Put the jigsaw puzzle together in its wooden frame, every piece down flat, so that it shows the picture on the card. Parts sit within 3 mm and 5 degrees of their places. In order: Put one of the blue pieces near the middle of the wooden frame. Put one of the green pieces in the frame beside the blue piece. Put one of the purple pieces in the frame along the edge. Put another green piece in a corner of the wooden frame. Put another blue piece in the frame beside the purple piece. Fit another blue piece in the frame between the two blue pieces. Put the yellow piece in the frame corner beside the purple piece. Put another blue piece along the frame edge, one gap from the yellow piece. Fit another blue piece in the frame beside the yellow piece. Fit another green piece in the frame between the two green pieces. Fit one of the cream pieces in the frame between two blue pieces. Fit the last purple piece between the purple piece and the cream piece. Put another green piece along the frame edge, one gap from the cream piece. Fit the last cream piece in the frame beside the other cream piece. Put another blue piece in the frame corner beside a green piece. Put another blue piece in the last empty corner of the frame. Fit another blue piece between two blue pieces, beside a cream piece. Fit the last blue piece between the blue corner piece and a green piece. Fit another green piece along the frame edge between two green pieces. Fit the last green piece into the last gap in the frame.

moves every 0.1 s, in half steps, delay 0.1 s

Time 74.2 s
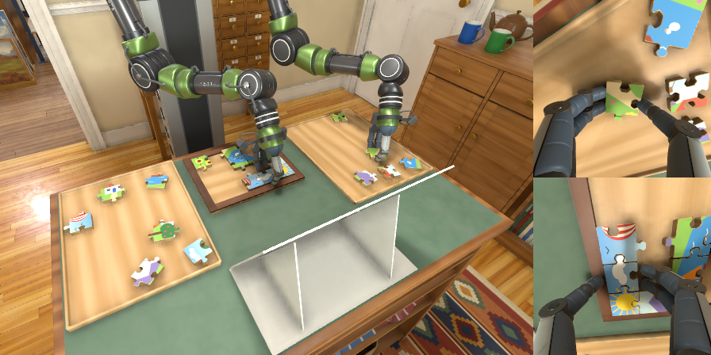C542 R509635408498600501453498588052t500465645i512534646m488534647e427590462 L593639438499600501495501400041t500529645i512471647m488471646e527587506

R483478478500506498500t500489500i500512501m500511500 L502474496
R467484459500514500500i500511500 L498470496500504498500
R442490430500524500500 L483474496495520494500
R424494408500532500500 L467482495491542489500
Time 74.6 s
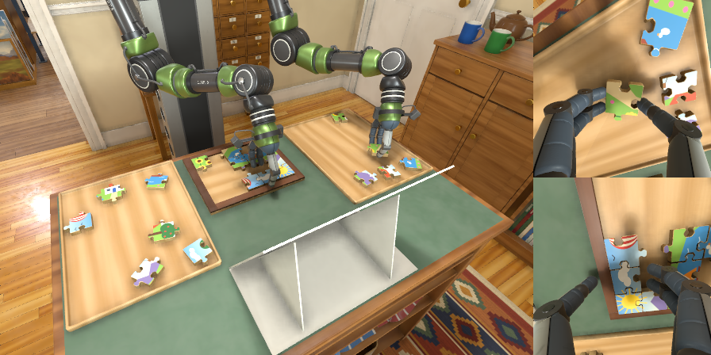C542 R505632404499600501457499590070t500456646i512543647m488543647e427590461 L593634437500600500493500400041t500529645i512471647m488471646e528587506

R412498395500536500500 L445488496486570481500
R408500391500538500500m500501500 L427490494483594472500
R408502389498538500500 L417490493482606466500
R408504389498538500500 L413488493484610462500
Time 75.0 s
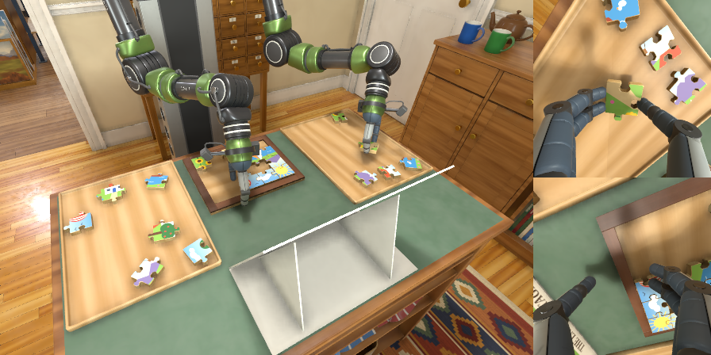C542 R488631383500600501481499598074t500454645i512545646m488545647e424590456 L581631437514598487443497418041t500529645i512471647m488471646e519591512

R408506389498538500500 L415488493487610457500
R410506391498538500500 L413488493491610453500
R410508391498538500500 L415490493492606449500
R410510391498538500500 L413490493494604446500
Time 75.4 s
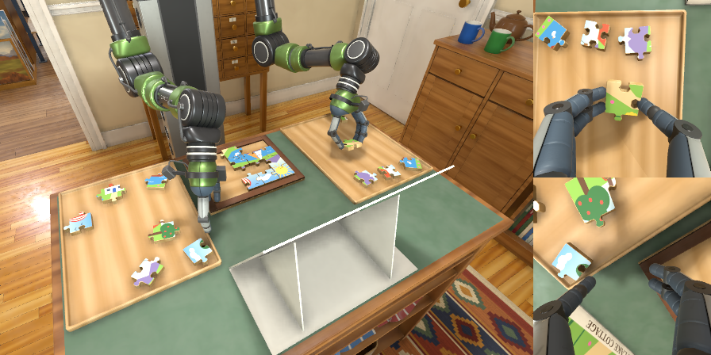C542 R471631364500600501505499600074t500454645i512545646m488545647e423588448 L566628435526590466406517471041t500529645i512471647m488471646e510593518

R410510391500538500500 L413490493496602442500
R410512391500536500500 L413492493497602438500
R417512398498534500500 L413494493501600437500
R424512408498530500500 L413496493507600437500
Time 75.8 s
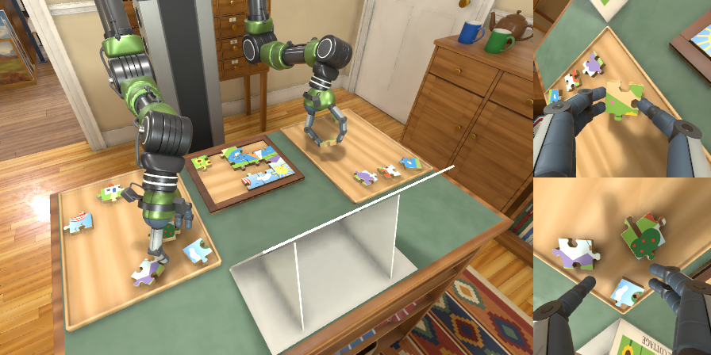C542 R457633347501600501525499597074t500454645i512545646m488545647e422585439 L552626434531579447415548522041t500529645i512471647m488471646e503594524

R442514428498524500500 L411498494513598436500i500505499
R460516448500518500500 L411500492517598436500
R479514472 L411502492521598437500
L413504491526598439500
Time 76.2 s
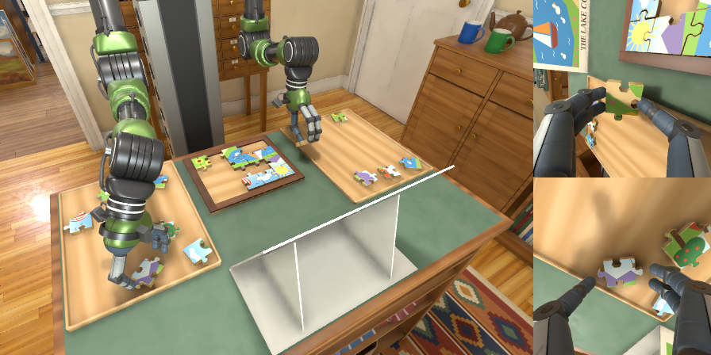C542 R447634335501600501539499592074t500454645i512545646m488545647e422580429 L535624433525573436468569565041t500529645i512471647m488471646e498594532

R500506496 L413506491528598441500
L413506491530600442500
L414508489532600446500
L414510489537600450500
